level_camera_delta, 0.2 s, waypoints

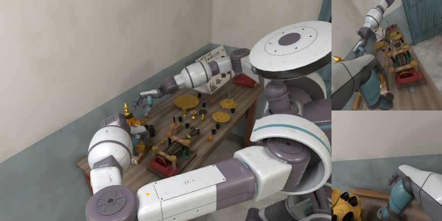R -219 814 1228, -46 75 -47, -77 -7 64, 57, tips 21 5 153, 22 110 155, 9 55 93. L -176 779 846, 0 100 0, -38 0 -93, 39, tips 22 -17 145, 22 -99 146, 9 -54 92. Base. Camera 983, -4 56 83, 100 7 0

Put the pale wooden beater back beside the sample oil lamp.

R547471519499499499499t500500500i500500500m500500501 L500499500500500500499t500500500i500500500m500500500 B500500500
